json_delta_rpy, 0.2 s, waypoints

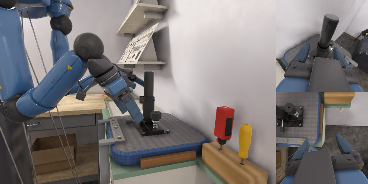R 482 -265 220, 47 23 -85, 44 -90 0, 94. L 520 110 260, 71 -61 -35, -65 -76 0, 80. Base. Camera 491 -733 368, 3 98 -17, 100 -3 1

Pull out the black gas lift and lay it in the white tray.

{"right": {"position": {"x": 0.4, "y": 0.0, "z": -0.2}}, "left": {"position": {"x": 17.6, "y": -30.2, "z": -2.4}, "rotation": {"roll": -0.2, "pitch": -0.4, "yaw": -2.0}}, "base": {"forward": -0.2, "left": 0.1, "turn_left": 0.0}}
